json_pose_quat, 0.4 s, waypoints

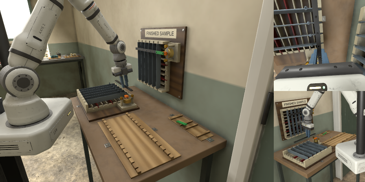R 434 338 111, 12 5 -99, 89 44 13, 13. Base. Camera 493 -622 423, 1 94 -34, 100 -2 -3
{"arm": {"position": [0.434, 0.338, 0.111], "rotation": [0.037, 0.528, 0.847, 0.053], "gripper": 0.013}, "base": [0.000, 0.000, 0.000]}

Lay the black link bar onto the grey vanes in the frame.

{"arm": {"position": [0.381, 0.391, 0.106], "rotation": [0.035, 0.527, 0.847, 0.053], "gripper": 0.000}}
